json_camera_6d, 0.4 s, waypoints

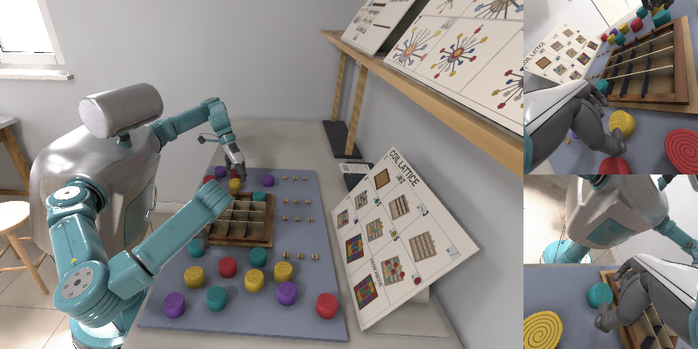R -181 183 786, -1 86 51, -58 -42 69, 33, tips 16 14 109, 15 80 110, 6 43 75. L -98 17 1070, -1 87 50, -67 -38 64, 32, tips 15 -14 109, 15 -80 110, 6 -43 74. Base. Camera 616, 1 -86 -51
{"right": {"position": [-0.181, 0.183, 0.786], "rotation": [-0.811, 0.288, -0.509, -0.584, -0.419, 0.695], "gripper": 0.033, "thumb": [0.016, 0.014, 0.109], "index": [0.015, 0.080, 0.110], "middle": [0.006, 0.043, 0.075]}, "left": {"position": [-0.098, 0.017, 1.070], "rotation": [-0.745, 0.326, -0.581, -0.667, -0.378, 0.642], "gripper": 0.032, "thumb": [0.015, -0.014, 0.109], "index": [0.015, -0.080, 0.110], "middle": [0.006, -0.043, 0.074]}, "base": [0.000, 0.000, 0.000]}

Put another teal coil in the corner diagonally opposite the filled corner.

{"right": {"position": [-0.181, 0.189, 0.790], "rotation": [-0.811, 0.288, -0.509, -0.585, -0.419, 0.694], "gripper": 0.033, "thumb": [0.016, 0.013, 0.109], "index": [0.015, 0.080, 0.110], "middle": [0.006, 0.043, 0.074]}, "left": {"position": [-0.102, 0.022, 1.077], "rotation": [-0.753, 0.325, -0.572, -0.658, -0.391, 0.644], "gripper": 0.033, "thumb": [0.015, -0.014, 0.109], "index": [0.015, -0.080, 0.110], "middle": [0.006, -0.044, 0.074]}, "base": [0.000, 0.000, 0.000]}
